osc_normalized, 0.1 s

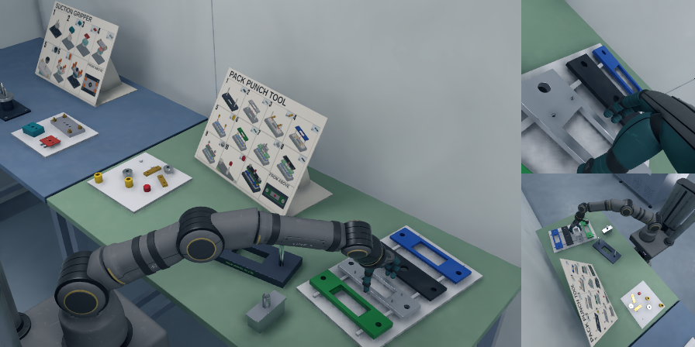R 580 -368 37, 0 0 -100, 99 -17 0, 65, tips 13 1 105, 20 78 106, 5 80 105. Base. Camera -328 -859 1013, 60 57 -56, 69 -73 -1

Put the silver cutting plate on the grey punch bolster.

[0.001, 0.002, -0.006, 0.000, 0.000, 0.000, -0.62, 0.000, -0.037, -0.004, 0.000, 0.007, 0.000, 0.000, 0.000, 0.000, 0.000, 0.000, 0.000]
